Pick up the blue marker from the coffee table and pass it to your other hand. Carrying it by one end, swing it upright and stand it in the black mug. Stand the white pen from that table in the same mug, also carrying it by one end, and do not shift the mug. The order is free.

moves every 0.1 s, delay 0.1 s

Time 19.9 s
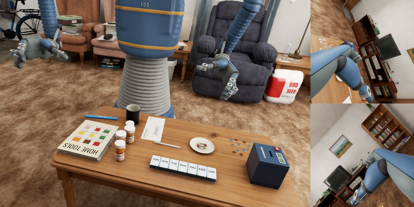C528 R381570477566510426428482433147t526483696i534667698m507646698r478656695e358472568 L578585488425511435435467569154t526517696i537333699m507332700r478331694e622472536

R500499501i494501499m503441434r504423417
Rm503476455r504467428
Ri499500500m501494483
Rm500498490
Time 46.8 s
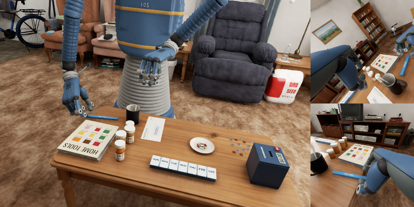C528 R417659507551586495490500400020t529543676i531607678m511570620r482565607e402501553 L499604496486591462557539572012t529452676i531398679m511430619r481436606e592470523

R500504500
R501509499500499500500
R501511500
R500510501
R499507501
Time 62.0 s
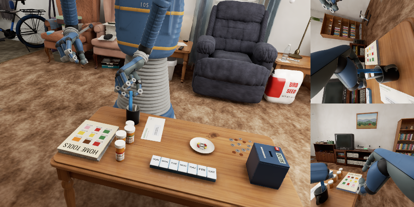C528 R404592526546576455475463411018t529544676i531606679m511570619r482565606e391459554 L478623497530570435588505547003t529446675i533407678m511428602r481431590e520476526

Lt501497499i501503499
Lt500501500i500499500
Lt499502500i499498500
Lt499503500i499497500
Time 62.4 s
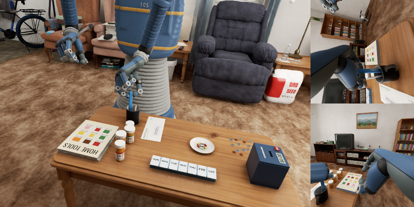C528 R404592526547576455475463411018t529544676i531606679m511570619r482565606e391459554 L478623497530570435588506547005t529447675i533406679m511428602r481431590e520476526

Lt500504500i500497499
Lt500512500i498487499m500502508r500503507
Li499487500m500501509r500505510
Lt501507501i499490500m500500510r500504511
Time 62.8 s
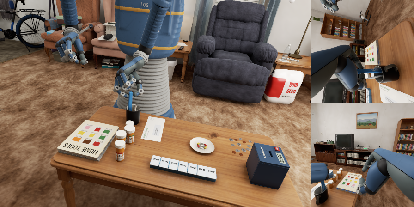C528 R404592526546576455475463411018t529544676i531606679m511570619r482565606e391459554 L478623497530570435588506547013t529453675i532399678m511429604r481432592e520476526

Lm499500509r500501509
Lm499501508
Lr500500503
L500497502m500500503r500500502
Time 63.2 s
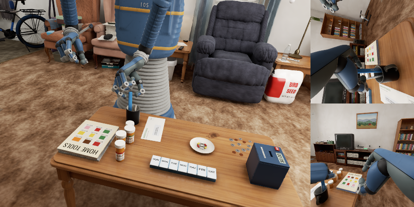C528 R404592526546576455475463411018t529544676i531606679m511570619r482565606e391459554 L478623497530570435588506547025t530461676i531389678m510430617r481435605e520476526

L498489507
L495478512
L493464517
L494454519e499463503
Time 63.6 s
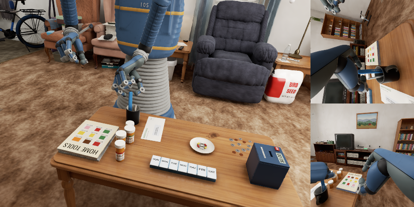C528 R404592525547576455475463411018t529544676i531606679m511570619r482565606e391459554 L477620499530570435588506546025t530460676i531389678m510430620r481435607e520474526

L499447518
L507446516
L520453514
L531464512
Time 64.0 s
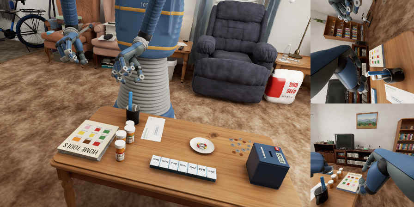C528 R404592526547576455475463411018t529544676i531606679m511570619r482565606e391459554 L476603505529570435588506546025t530460676i531389678m510430620r481435607e520459528

L535476510e522480497
L534483508
L529488505
L523492504
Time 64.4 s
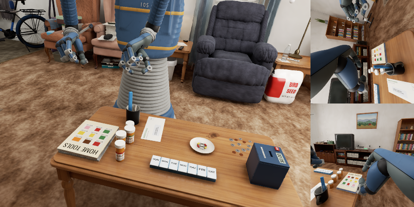C528 R404592526547576455475463411018t529544676i531606679m511570619r482565606e391459554 L487592509529570435589506546025t530460676i531389678m510430620r481435607e527449527

L514495503500499499500
hold
hold
hold
